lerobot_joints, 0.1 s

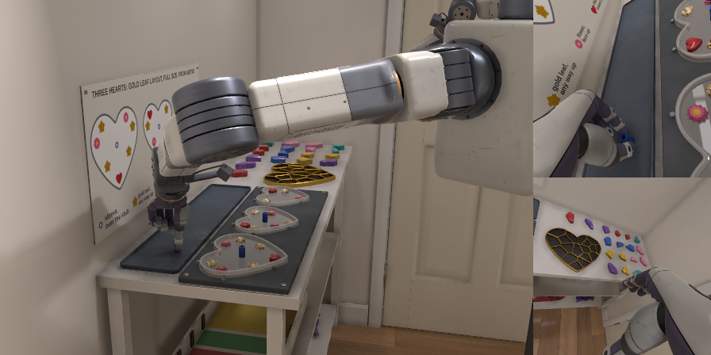R joints 9 118 -5 117 99 -47 30, 472 -409 295, 0 0 -100, 100 0 0, 96, tips 15 -12 123, 21 106 124, 4 106 125, -13 107 122, -28 104 102. L joints 76 71 -100 96 82 -30 0, 549 366 13, 0 0 -100, -89 45 0, 2, tips 15 -34 125, 16 -59 126, 6 -43 74, -10 -41 66, -21 -39 59. Torso joints 683. Base. Camera -336 964 456, 69 -67 -27, -70 -72 0
{"right_j1.pos": 8.6, "right_j2.pos": 118.0, "right_j3.pos": -5.4, "right_j4.pos": 117.5, "right_j5.pos": 98.9, "right_j6.pos": -47.4, "right_j7.pos": 30.0, "right_grip.pos": 100, "right_thumb_x.pos": 14.9, "right_thumb_y.pos": -12.0, "right_thumb_z.pos": 123.1, "right_index_x.pos": 21.1, "right_index_y.pos": 105.6, "right_index_z.pos": 124.2, "right_middle_x.pos": 3.9, "right_middle_y.pos": 106.3, "right_middle_z.pos": 125.3, "right_ring_x.pos": -12.5, "right_ring_y.pos": 106.7, "right_ring_z.pos": 121.6, "right_little_x.pos": -28.1, "right_little_y.pos": 104.4, "right_little_z.pos": 102.2, "left_j1.pos": 75.6, "left_j2.pos": 71.4, "left_j3.pos": -100.2, "left_j4.pos": 96.3, "left_j5.pos": 81.9, "left_j6.pos": -30.0, "left_j7.pos": 0.3, "left_grip.pos": 2, "left_thumb_x.pos": 14.9, "left_thumb_y.pos": -33.9, "left_thumb_z.pos": 125.0, "left_index_x.pos": 15.7, "left_index_y.pos": -58.7, "left_index_z.pos": 126.5, "left_middle_x.pos": 6.4, "left_middle_y.pos": -43.5, "left_middle_z.pos": 73.9, "left_ring_x.pos": -10.1, "left_ring_y.pos": -40.6, "left_ring_z.pos": 65.7, "left_little_x.pos": -21.3, "left_little_y.pos": -39.4, "left_little_z.pos": 59.3, "t1.pos": 683.0, "forward.pos": 0.0, "left.pos": 0.0, "turn_left.pos": 0.0}

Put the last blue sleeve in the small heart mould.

{"right_j1.pos": 8.6, "right_j2.pos": 118.0, "right_j3.pos": -5.4, "right_j4.pos": 117.5, "right_j5.pos": 98.9, "right_j6.pos": -47.4, "right_j7.pos": 30.0, "right_grip.pos": 100, "right_thumb_x.pos": 14.9, "right_thumb_y.pos": -12.0, "right_thumb_z.pos": 123.1, "right_index_x.pos": 21.1, "right_index_y.pos": 105.6, "right_index_z.pos": 124.3, "right_middle_x.pos": 3.9, "right_middle_y.pos": 106.3, "right_middle_z.pos": 125.3, "right_ring_x.pos": -12.6, "right_ring_y.pos": 106.7, "right_ring_z.pos": 121.6, "right_little_x.pos": -28.1, "right_little_y.pos": 104.3, "right_little_z.pos": 102.2, "left_j1.pos": 75.6, "left_j2.pos": 71.4, "left_j3.pos": -100.2, "left_j4.pos": 96.3, "left_j5.pos": 82.0, "left_j6.pos": -30.0, "left_j7.pos": 0.3, "left_grip.pos": 0, "left_thumb_x.pos": 15.9, "left_thumb_y.pos": -38.9, "left_thumb_z.pos": 123.0, "left_index_x.pos": 16.7, "left_index_y.pos": -52.7, "left_index_z.pos": 124.5, "left_middle_x.pos": 6.4, "left_middle_y.pos": -43.5, "left_middle_z.pos": 72.9, "left_ring_x.pos": -10.1, "left_ring_y.pos": -40.6, "left_ring_z.pos": 64.7, "left_little_x.pos": -21.3, "left_little_y.pos": -39.4, "left_little_z.pos": 58.3, "t1.pos": 683.0, "forward.pos": 0.0, "left.pos": 0.0, "turn_left.pos": 0.0}
